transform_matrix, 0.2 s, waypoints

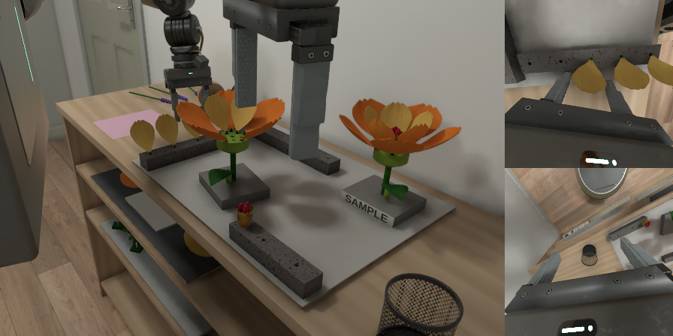R 342 -217 1243, 0 0 -100, 0 100 0, 110. L 436 471 985, 0 -22 -98, -100 1 0, 65. Base. Camera 201 -524 1371, 33 82 -47, 93 -37 1
right matrix: -1.000 0.000 0.001 0.342 0.000 1.000 0.002 -0.217 -0.001 0.002 -1.000 1.243; gripper: 0.110
left matrix: -0.005 -1.000 -0.003 0.436 -0.975 0.005 -0.221 0.471 0.221 0.002 -0.975 0.985; gripper: 0.065
base: 0.000 0.000 0.000

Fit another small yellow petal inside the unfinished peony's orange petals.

right matrix: -1.000 0.000 0.001 0.343 0.000 1.000 0.002 -0.217 -0.001 0.002 -1.000 1.243
left matrix: 0.001 -1.000 0.000 0.436 -0.975 -0.001 -0.221 0.470 0.221 0.000 -0.975 0.980
